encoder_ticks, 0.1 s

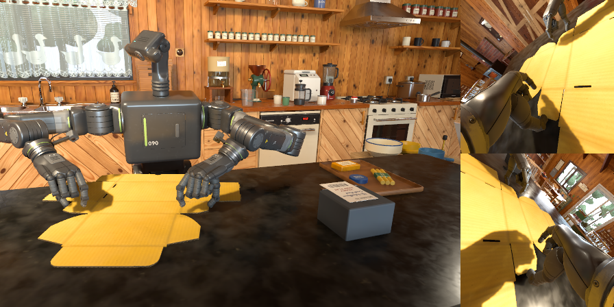R joints 97 83 -83 123 90 -42 2, 469 -263 20, 20 16 -97, 76 60 25, 45, tips 13 4 119, 15 85 119, 6 43 75, -10 40 66, -21 39 59. L joints 87 36 -68 93 97 -55 -21, 555 26 20, 8 -24 -97, -30 92 -25, 44, tips 13 -6 118, 15 -86 119, 6 -43 75, -10 -40 66, -21 -39 59. Torso joints 176. Base. Camera 1272 -115 353, -92 29 -27, 30 95 1
3150,2997,1101,3453,3071,1573,2073,45,13,4,119,15,85,119,6,43,75,-10,40,66,-21,39,59,3037,2456,1271,3104,3149,1422,1805,44,13,-6,118,15,-86,119,6,-43,75,-10,-40,66,-21,-39,59,176,0,0,2048

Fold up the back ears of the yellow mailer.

3195,2921,1049,3393,3085,1589,2053,42,16,7,118,15,86,119,6,43,75,-10,40,66,-21,39,59,3036,2469,1277,3087,3152,1421,1802,42,17,-8,118,15,-86,119,6,-43,75,-10,-40,66,-21,-39,59,175,0,0,2048
